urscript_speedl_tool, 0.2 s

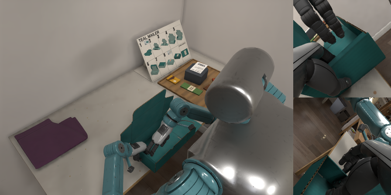R 47 891 632, -17 99 2, -70 -10 -71, 59, tips 15 10 125, 21 84 126, 4 84 125. L -24 967 633, 10 99 10, -69 14 -71, 3, tips 16 -39 122, 19 -57 124, 5 -58 122. Base. Camera 1818, 0 67 74, 100 0 0

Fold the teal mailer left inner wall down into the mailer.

speedl(in_tool([0.005, 0.011, 0.032, 0.00, 0.00, 0.02]), a=5) # right
rq_move(98) # right
set_thumb([0.000, 0.000, 0.000]) # right
set_index([0.000, 0.000, 0.000]) # right
set_middle([0.000, 0.000, 0.000]) # right
speedl(in_tool([0.004, 0.000, 0.004, 0.00, 0.01, 0.11]), a=5) # left
rq_move(255) # left
set_thumb([0.000, 0.000, 0.000]) # left
set_index([0.000, 0.000, 0.000]) # left
set_middle([0.000, 0.000, 0.000]) # left
set_base([0.000, 0.000, 0.00])
